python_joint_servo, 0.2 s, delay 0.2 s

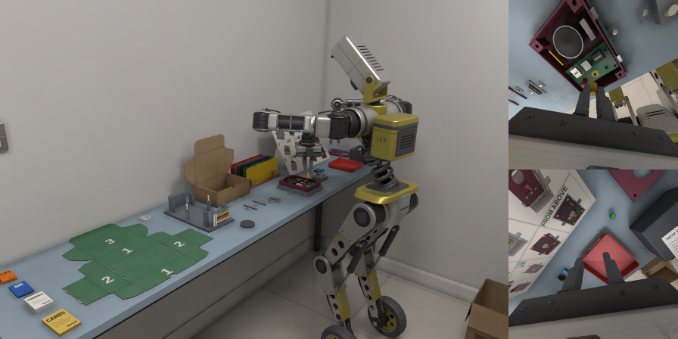R joints 83 54 -84 93 -94 90 62, 477 -288 132, 0 0 -100, -39 -92 0, 36. L joints 91 37 -106 129 -90 84 53, 275 132 94, -15 12 -98, -61 -79 0, 13. Torso joints 392. Base. Camera -997 1488 727, 74 -60 -32, -63 -78 0
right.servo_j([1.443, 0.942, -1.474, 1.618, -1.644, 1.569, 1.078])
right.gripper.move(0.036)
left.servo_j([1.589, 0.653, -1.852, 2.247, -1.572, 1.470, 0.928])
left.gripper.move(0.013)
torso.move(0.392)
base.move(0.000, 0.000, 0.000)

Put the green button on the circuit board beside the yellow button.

right.servo_j([1.362, 0.963, -1.490, 1.357, -1.670, 1.457, 0.461])
left.servo_j([1.541, 0.644, -1.882, 2.222, -1.636, 1.435, 0.920])
left.gripper.move(0.000)
